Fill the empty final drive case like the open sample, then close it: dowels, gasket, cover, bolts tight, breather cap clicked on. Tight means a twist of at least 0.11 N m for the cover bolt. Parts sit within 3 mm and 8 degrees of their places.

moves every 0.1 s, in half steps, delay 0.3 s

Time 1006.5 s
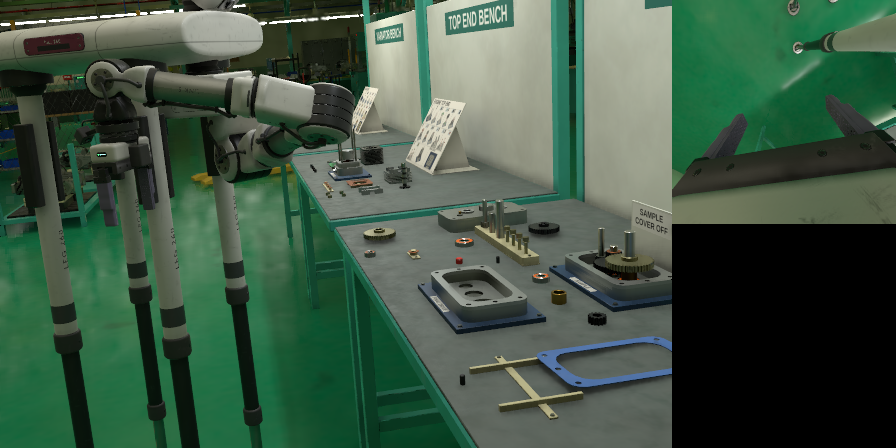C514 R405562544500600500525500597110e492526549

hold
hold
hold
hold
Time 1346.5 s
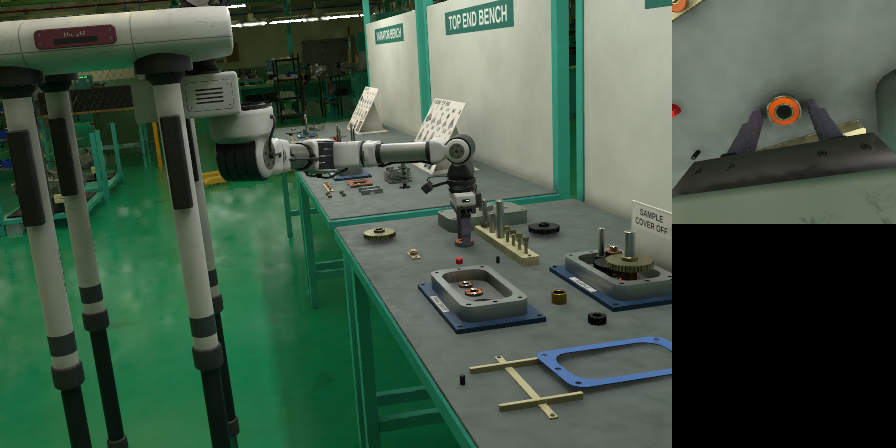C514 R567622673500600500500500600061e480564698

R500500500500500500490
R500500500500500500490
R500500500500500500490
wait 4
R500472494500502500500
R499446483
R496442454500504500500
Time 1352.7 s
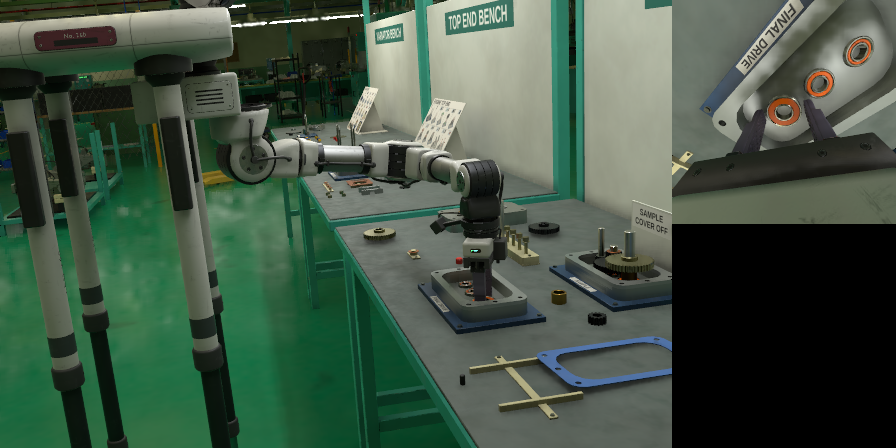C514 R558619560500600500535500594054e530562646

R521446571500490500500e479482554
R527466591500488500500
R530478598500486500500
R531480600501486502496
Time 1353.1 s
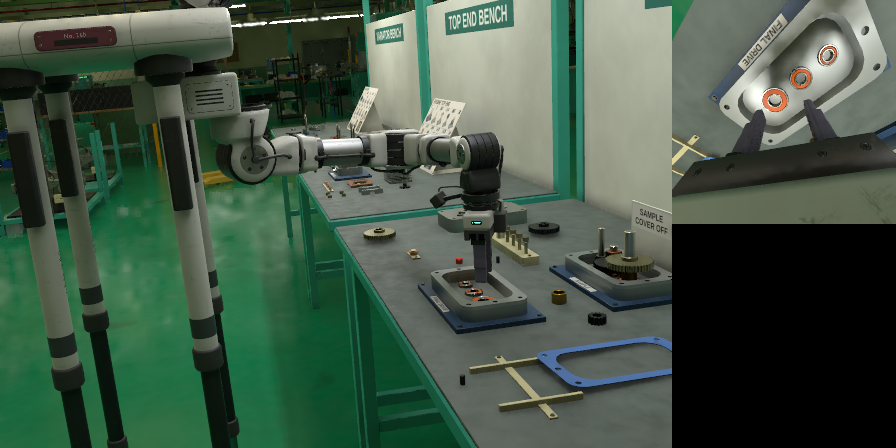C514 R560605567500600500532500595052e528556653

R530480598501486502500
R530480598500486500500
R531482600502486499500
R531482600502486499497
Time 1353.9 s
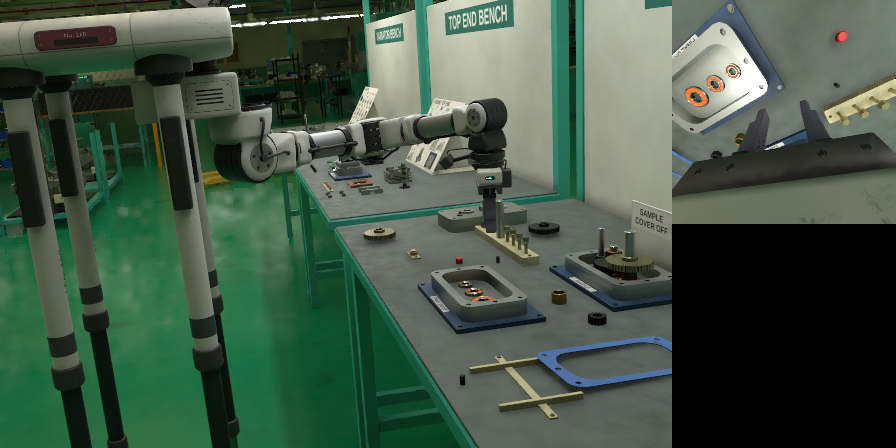C514 R571596607500600500512500599044e514552675

R531482600500486500500
R529480601500486500500
R529480601500486500500
R531480600502486499496
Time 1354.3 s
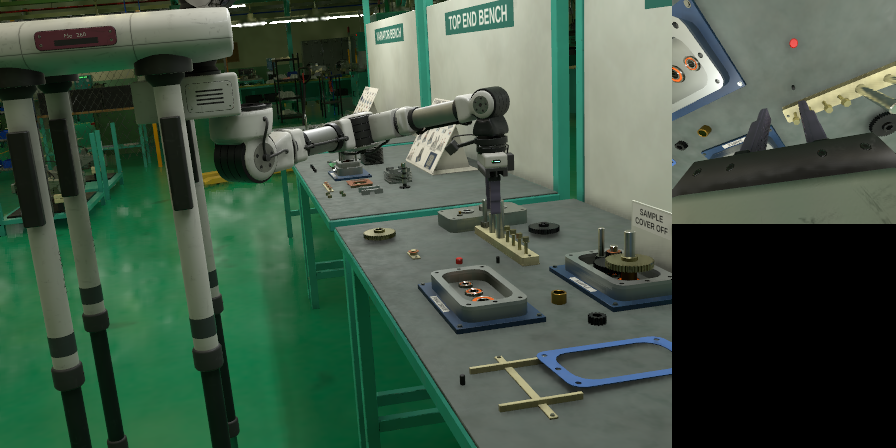C514 R578591632500600500500500600040e505546684

R530480598502486499500
R527486593502486499500
R520506570502490499500
R512524540500494500500
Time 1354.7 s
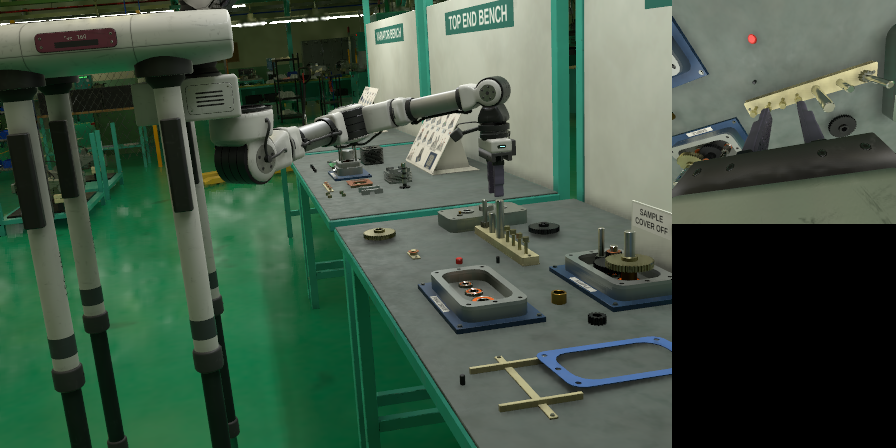C514 R584587654500600500490500599036e501543687

R504522516
hold
R500500500
hold
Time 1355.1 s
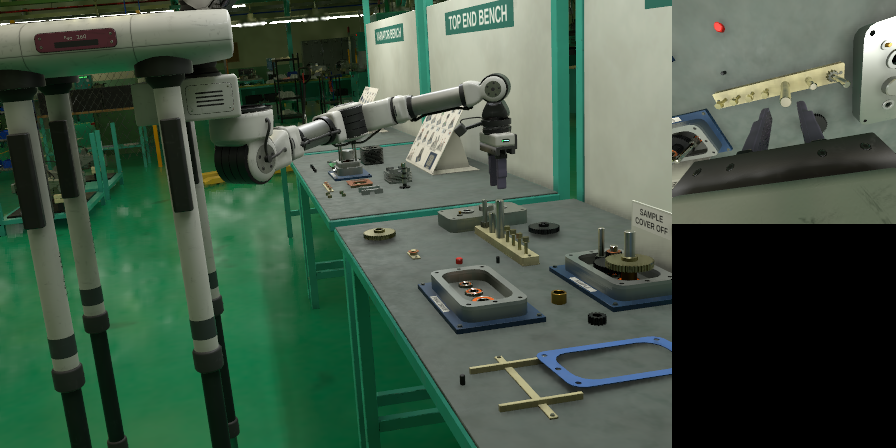C514 R588589667499600499483500599036e501544687

hold
hold
hold
R501520497
R503540497
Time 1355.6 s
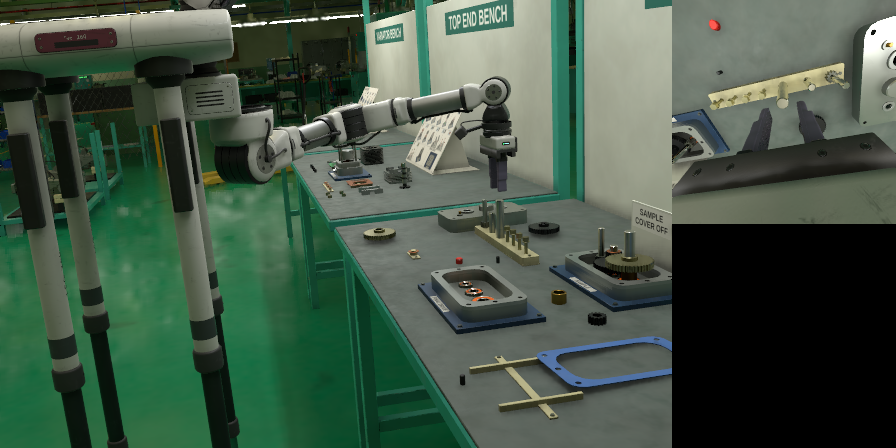C514 R588589667500600500483500599036e501544687

R504546498
R502544499
R500542500
R500536500
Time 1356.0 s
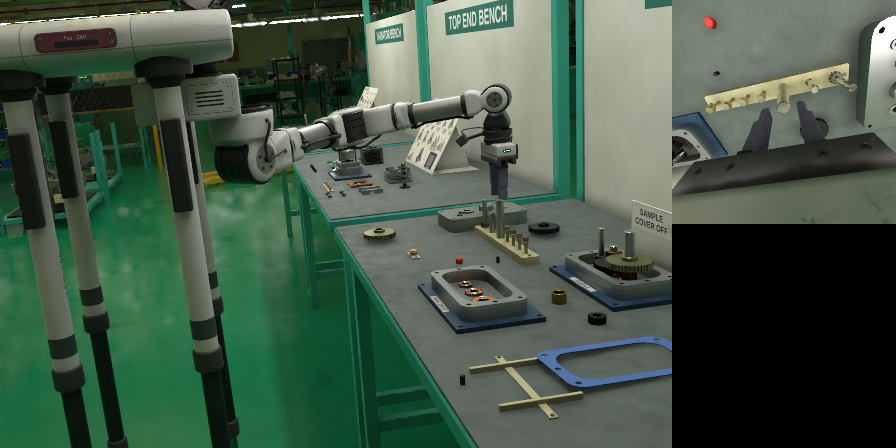C514 R588594666500600500483500599036e501546687

R500522500
hold
hold
R499498498502500499464
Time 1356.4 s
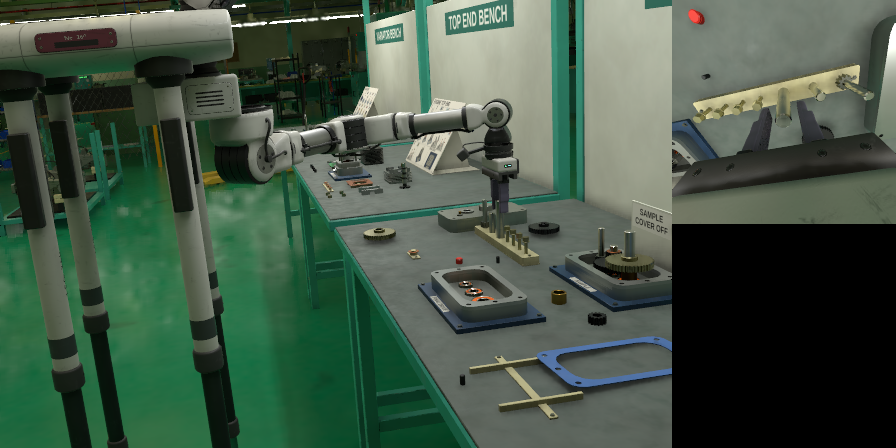C514 R588603666499600500483500599036e501551687

hold
R500500500500500500500
hold
hold
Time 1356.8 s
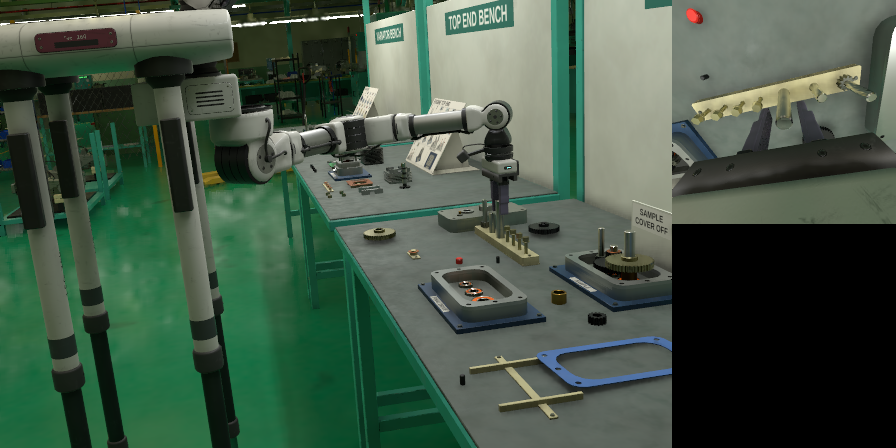C514 R588603666500600501483499599036e501551687

hold
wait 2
R500472500
R499442498
R496420484
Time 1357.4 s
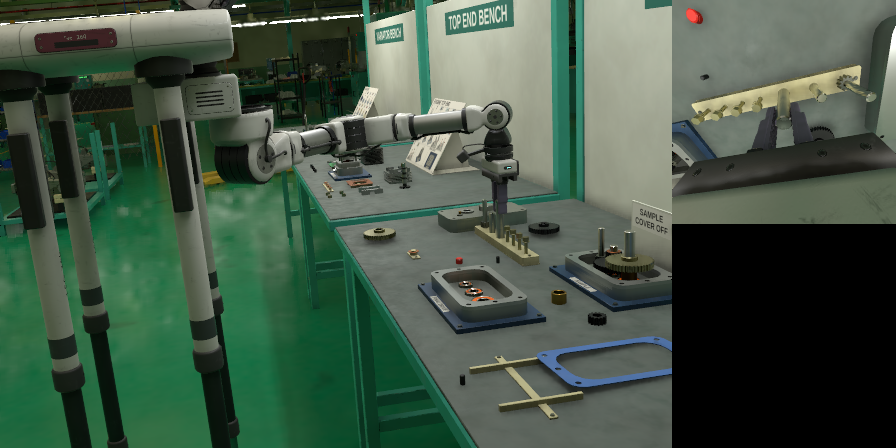C514 R588603666500600500483500599020e501551687

R491418467
R482438440
R475464417e505494496
R470488402e511504491
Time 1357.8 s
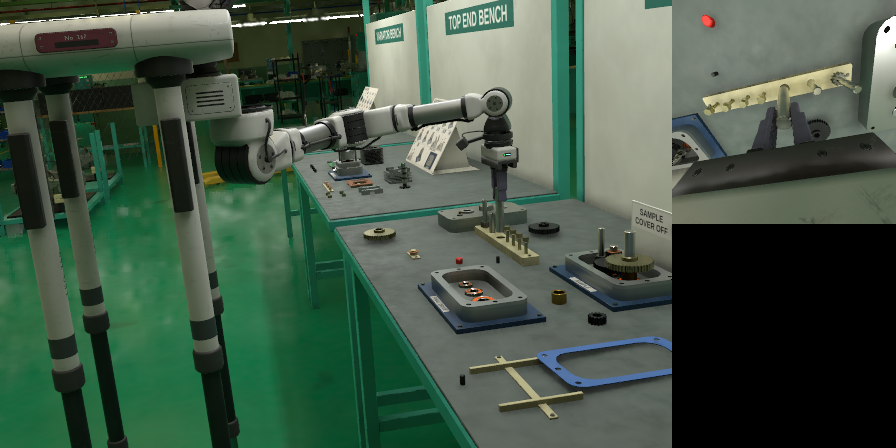C514 R588590664500600500483500599020e502543687

R470500396
R467506395
R468502396
R468506396
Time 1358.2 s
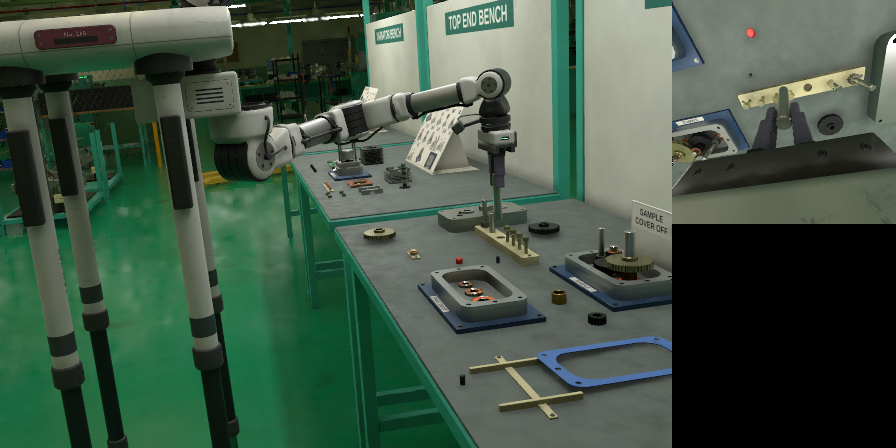C514 R582584646500600501483499599020e504543685

R468506396
R470506396
R470504396
R467504395
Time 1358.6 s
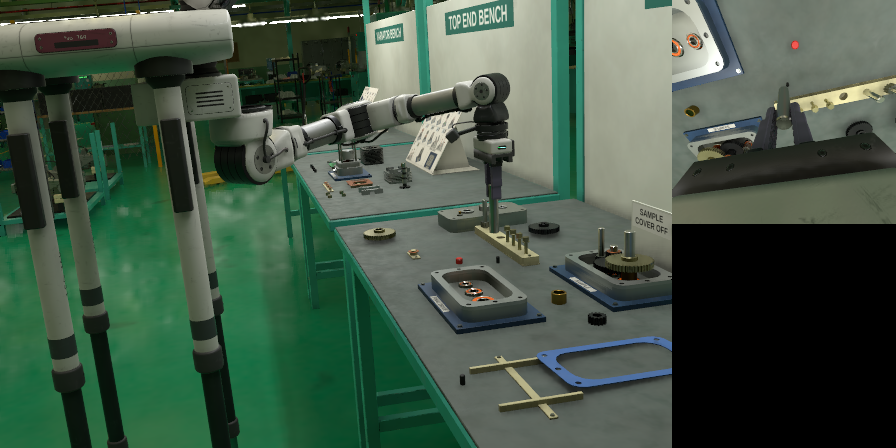C514 R577585626500600501483499599020e508542681

R467504395
R468504396
R468504396498500501500
R469506398e539508438
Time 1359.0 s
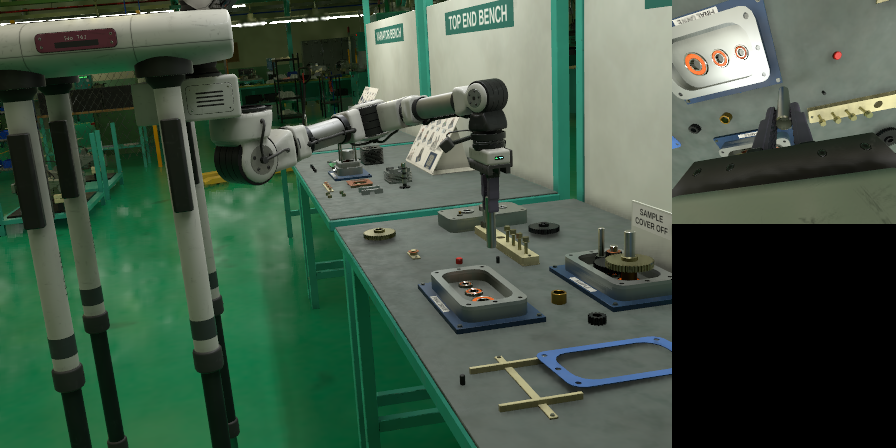C514 R570587603500600501483499599020e515542673

R469506398
R469510398
R472516406
R482530436
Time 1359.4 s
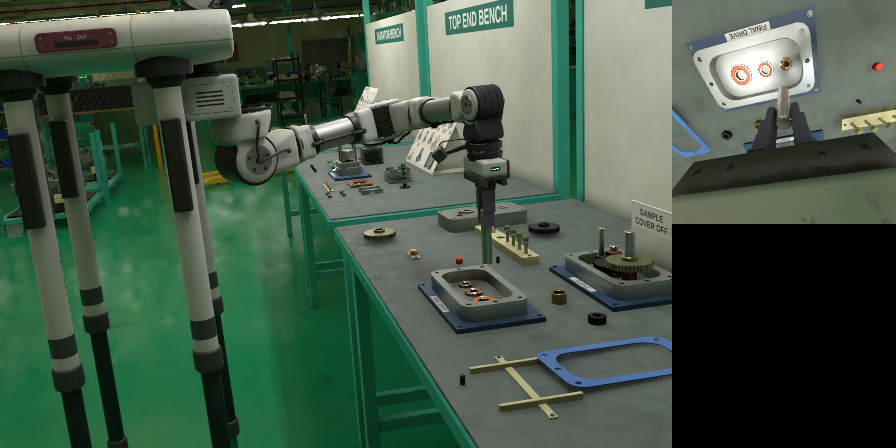C514 R563588577500600500483499599020e526542656

R491542467
R496530491
hold
hold
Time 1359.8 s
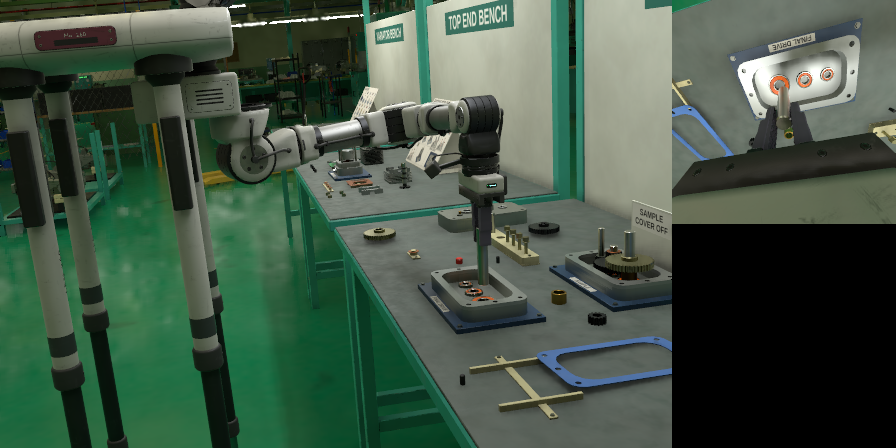C514 R558593561500600501483499599020e531543646

hold
R500498500
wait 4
R500500500
R500502500
R500504500
R500506500
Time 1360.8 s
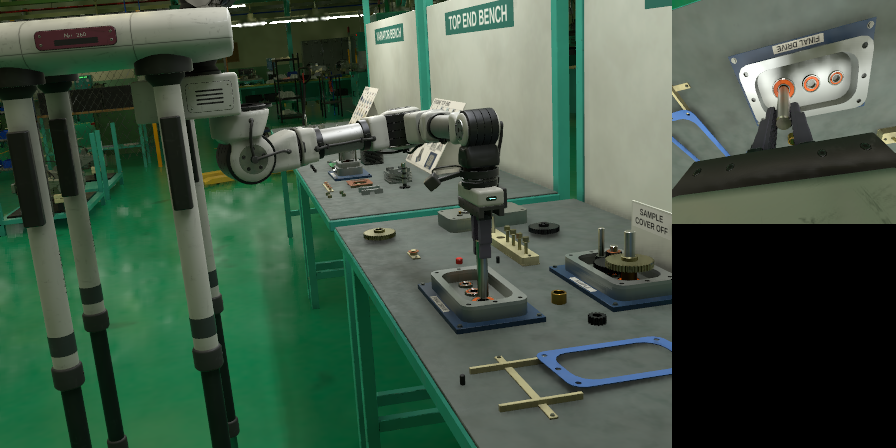C514 R558597560500600500483500599020e531545646

R500510500
R500512500
R500510500
R500508500
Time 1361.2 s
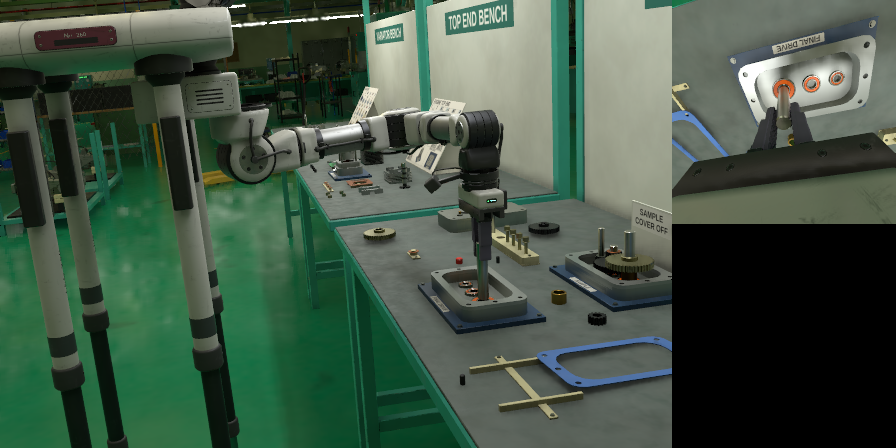C514 R558598560500600500483500599020e531546646

R498508501
R498508501
R500504500
hold
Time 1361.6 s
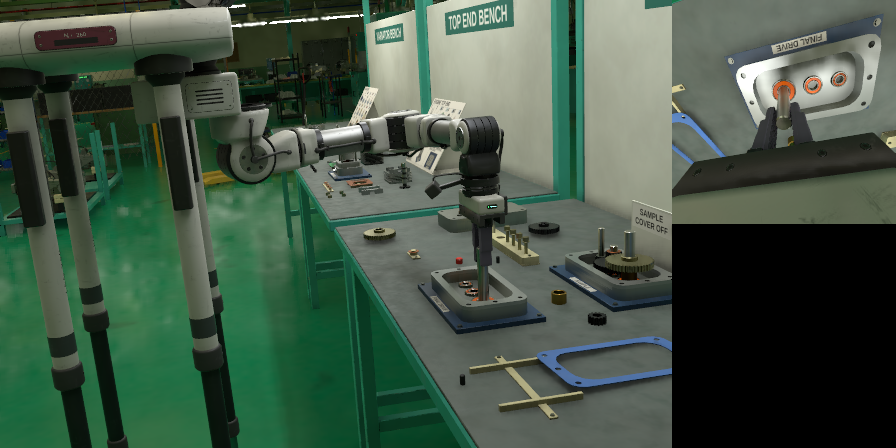C514 R558600560500600500483500599020e531547646

hold
R500504500499500498510
R500504500499500498508
hold
hold
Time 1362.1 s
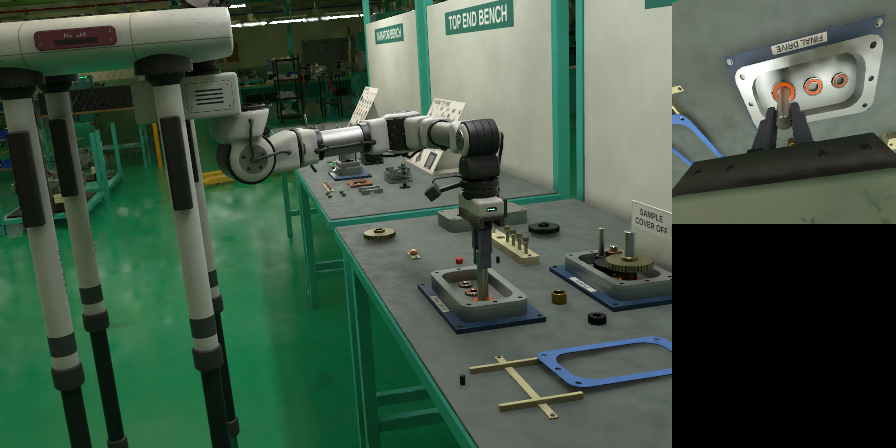C514 R558601560499600500483499599020e531547646

hold
R500498500
hold
hold
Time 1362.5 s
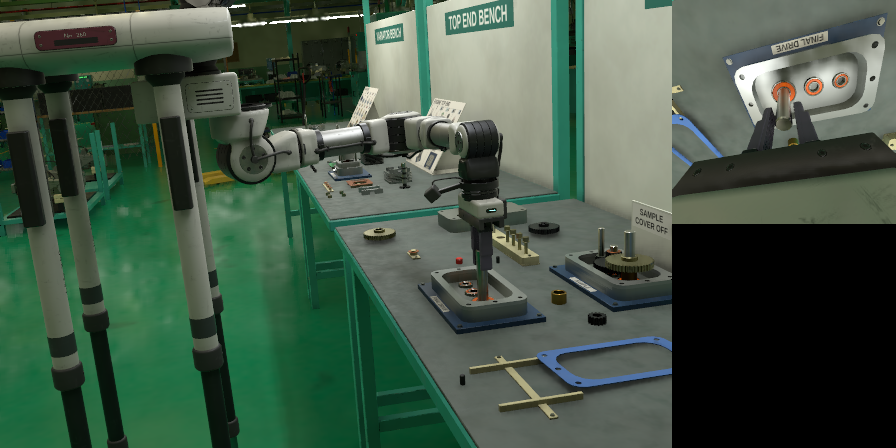C514 R558602560500600500483500599028e531548646

hold
hold
hold
R500472500
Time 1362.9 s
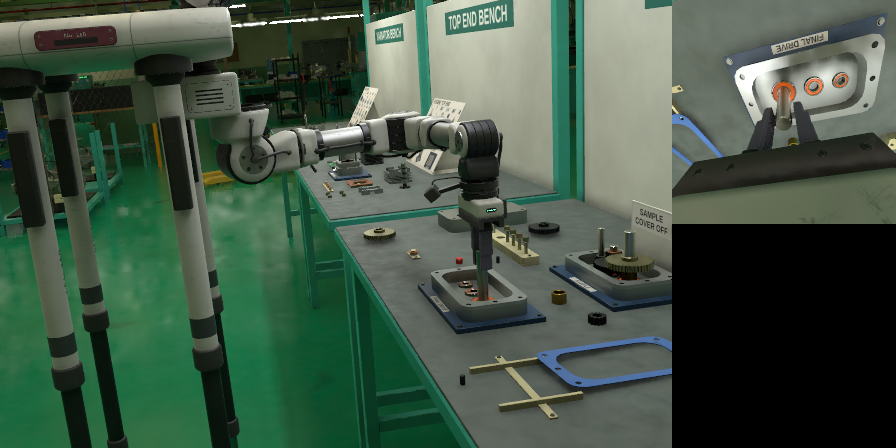C514 R558602560500600500483500599028e531548646

R501444502
R503426512
R508428529
R514454561
R521484589
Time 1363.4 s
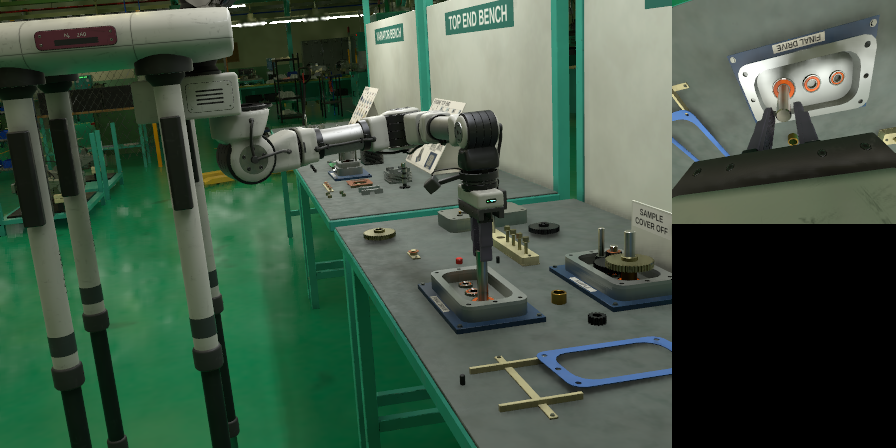C514 R558596560500600500483500599028e531544646

R526504604
R527508606
R526510604e459516569
R526510604e459518563
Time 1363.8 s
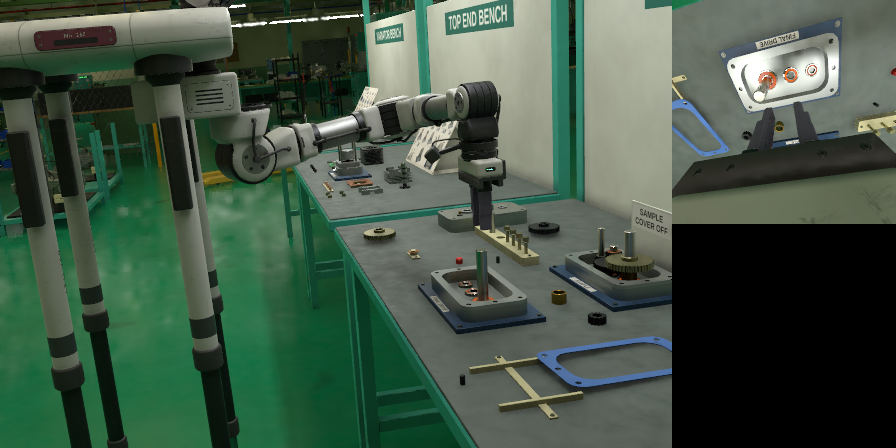C514 R561586572500600500483500599028e527540655

R526510604
R526508604
R526508604
R526510604502500499503
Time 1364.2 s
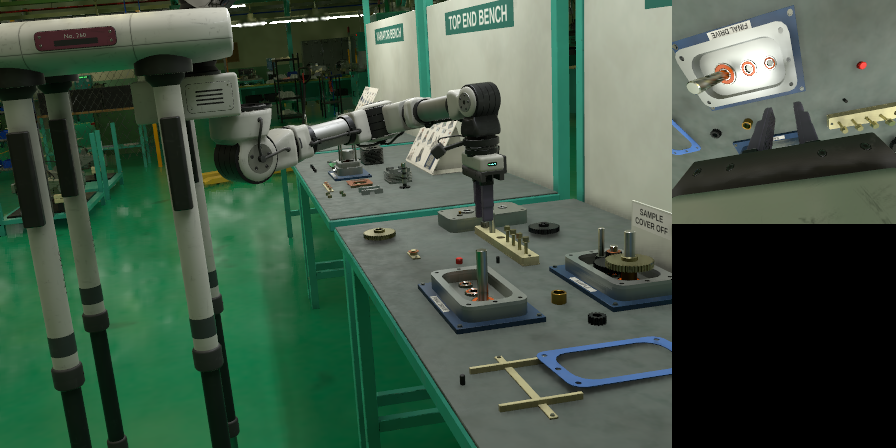C514 R566588595500600500483500599028e518543670

R527510606
R526508604
R526508604
R526510604
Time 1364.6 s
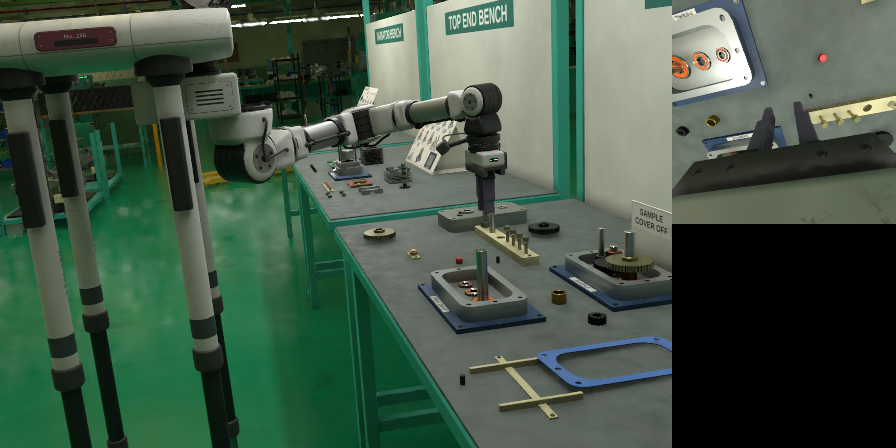C514 R572590621500600500483500599028e506545683

R526510604
R524510605
R525508607
R526508604e492508508
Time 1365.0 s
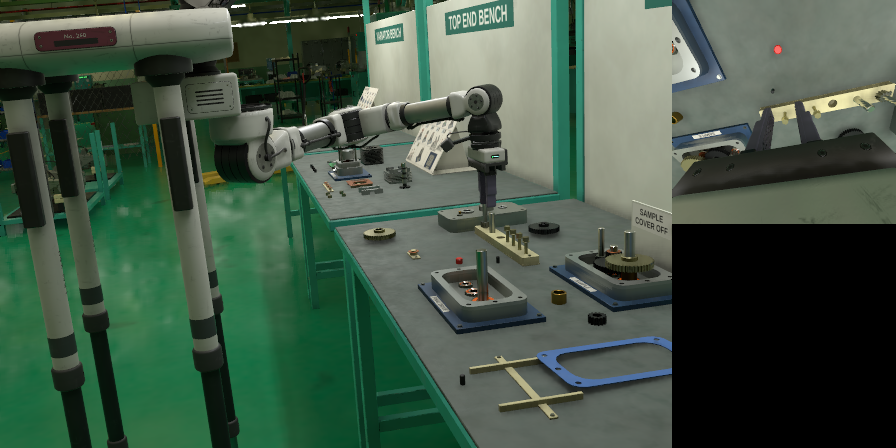C514 R577592641500600500483500599031e500546688

R526510604e493508505
R523514599e501504502
R516524571e501510497
R512532538
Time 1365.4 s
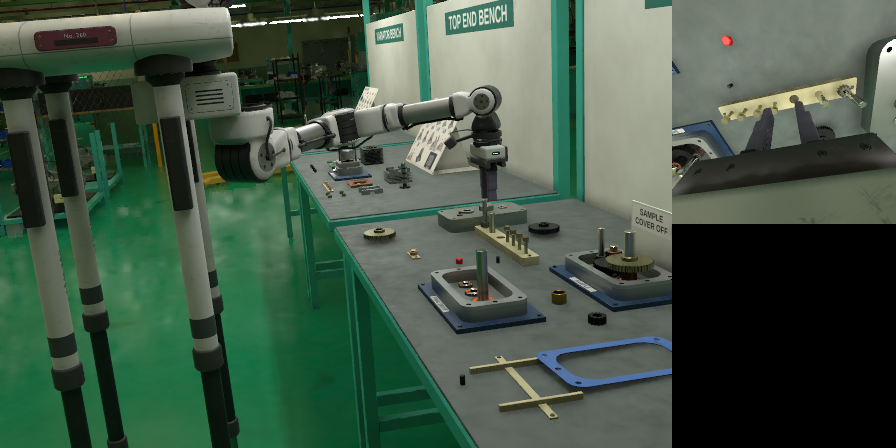C514 R582594666500600500483500599031e496547691

R504528516
hold
hold
hold
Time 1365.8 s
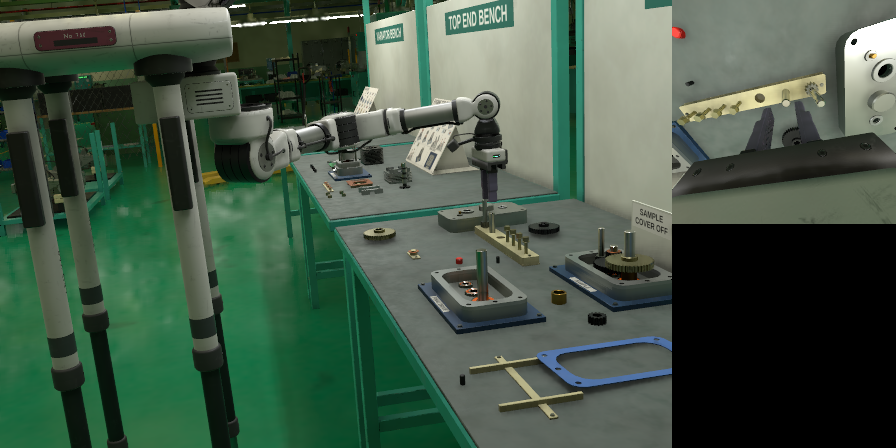C514 R585599680500600500483500599031e496550691

hold
hold
hold
R504518498
R506534498
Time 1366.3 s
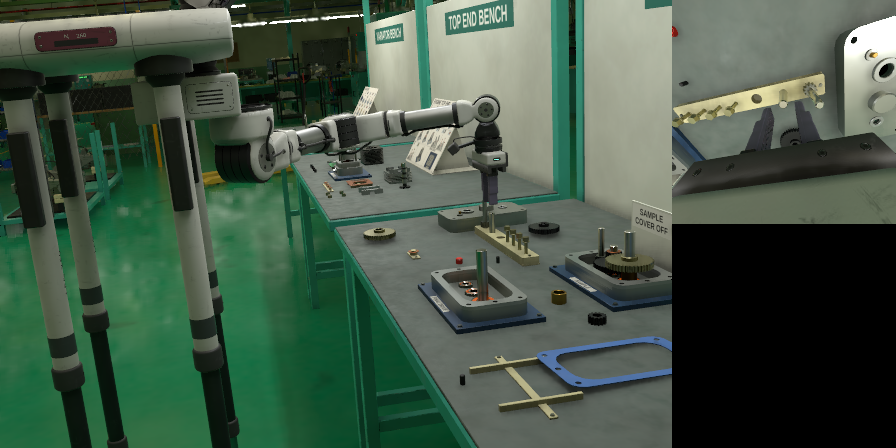C514 R585600680500600500483500599031e496550691

R506542498
R502542499
R500540500
R500532500
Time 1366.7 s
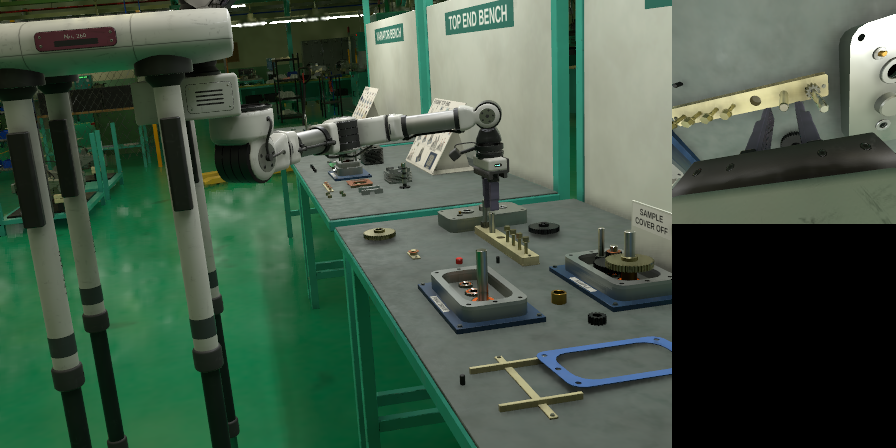C514 R586604680500600500483500599031e496551691

R500518500
hold
hold
R500500500500500500469
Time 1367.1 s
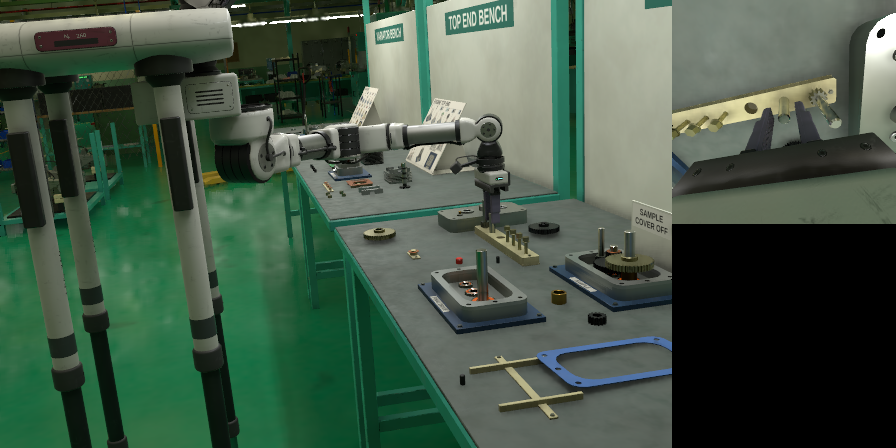C514 R586612680500600500483500599031e496556691

hold
hold
hold
hold
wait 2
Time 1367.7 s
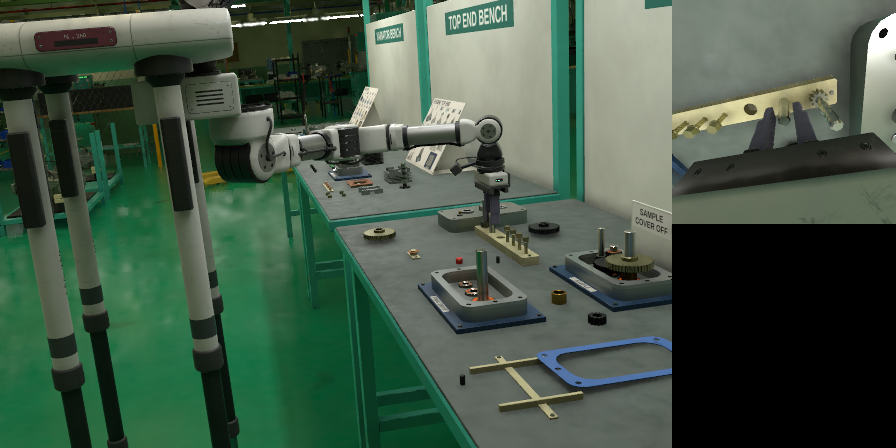C514 R586612680500600500483500599015e496556691

hold
R500474500
R498450494
R488448466
R480460435
R475476413
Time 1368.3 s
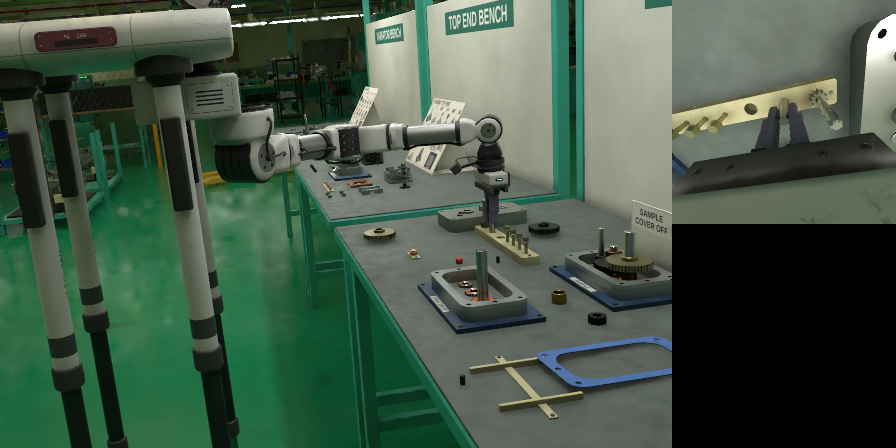C514 R586611680500600500483500599014e496555691

R471488404
R469494400
R469494400
R469496400
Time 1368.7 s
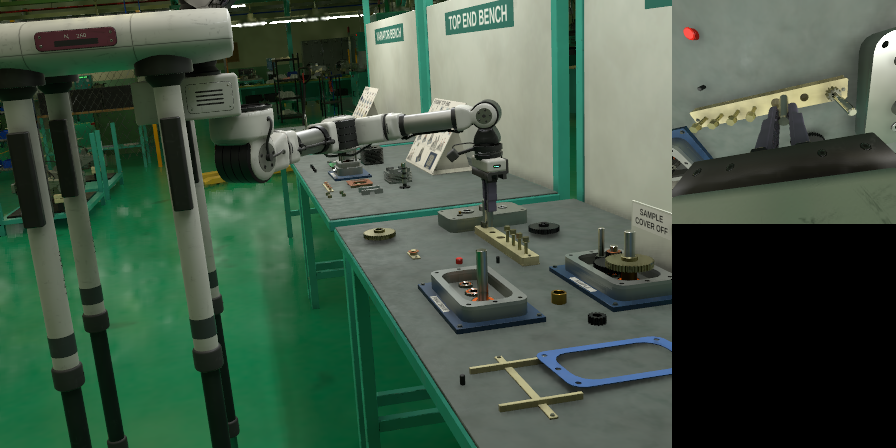C514 R582602665501600501483500599014e496550691

R469496400
R469494400
R471494399
R470494402
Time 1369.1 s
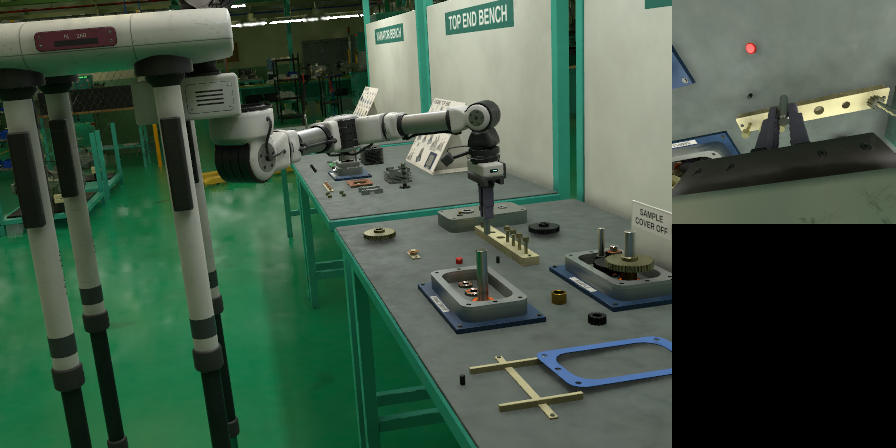C514 R576601646501600501483499599014e498550690

R470494402
R469494400498500501500e541514463
R469494400e543514458
R470496402e544504454
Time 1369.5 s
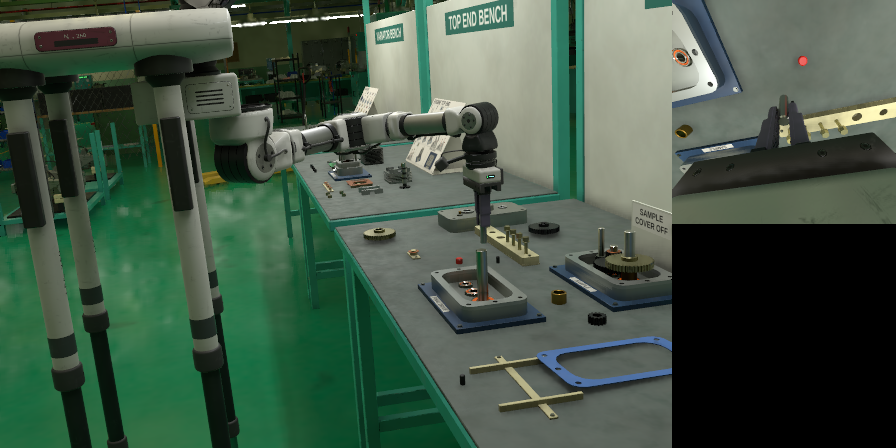C514 R569599621501600501483499599014e506549683

R470494402e544496449
R469494400
R470496402
R472506406
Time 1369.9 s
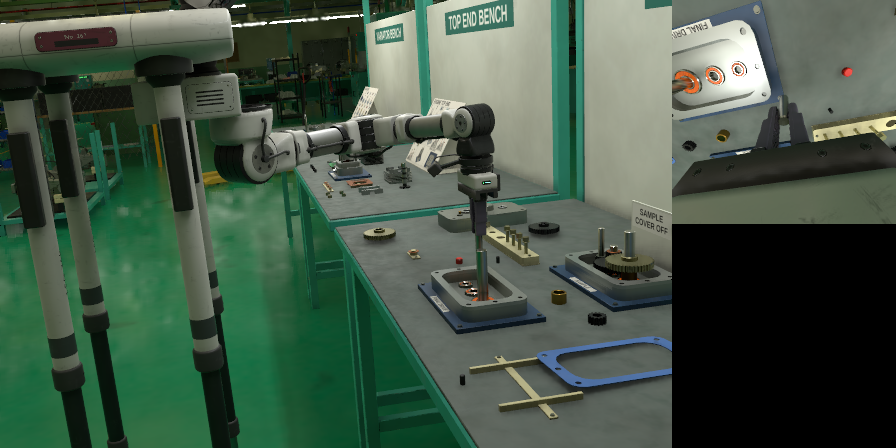C514 R564598602500600500483500599014e513550676

R474520416
R484536446
R493544477
R498530494
